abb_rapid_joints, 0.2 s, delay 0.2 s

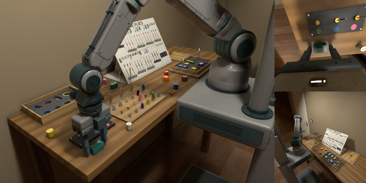R joints -53 47 15 96 -17 40 80, 303 491 26, 0 0 -100, -5 -100 0, 60. Torso joints 561. Base. Camera -131 835 480, 54 -71 -46, -80 -60 -3
MoveAbsJ [-52.7,46.9,15.4,95.6,-17.3,39.7,79.7], vmax, fine, tool0;
g_MoveTo 59.9;
Set_torso [561.1];
Set_base [0.0,0.0,0.0];

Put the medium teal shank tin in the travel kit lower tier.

MoveAbsJ [-52.8,47.0,15.3,95.4,-17.4,39.7,79.8], vmax, fine, tool0;
g_MoveTo 20.0;
